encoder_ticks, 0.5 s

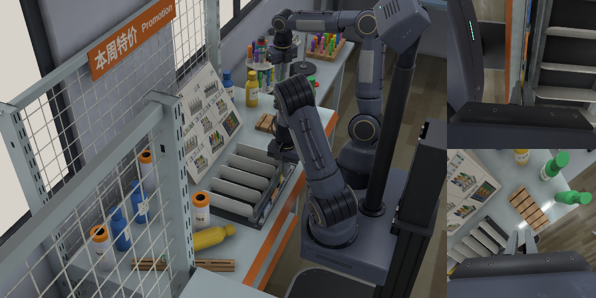R joints -2 10 -10 89 -18 79 30, 426 -341 272, 0 1 -100, -57 -82 0, 14. L joints -44 39 4 117 -24 41 158, 291 -40 79, -1 0 -100, 100 0 -1, 3. Torso joints 541. Base. Camera -113 1234 1278, 35 -69 -64, -90 -43 -2
2030,2162,1935,3056,1841,2949,2386,14,1549,2497,2090,3385,1773,2513,3842,3,541,0,0,2048

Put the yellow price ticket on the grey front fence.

2031,2163,1935,3057,1841,2948,2385,14,1517,2535,2035,3396,1791,2448,3821,0,542,0,0,2048
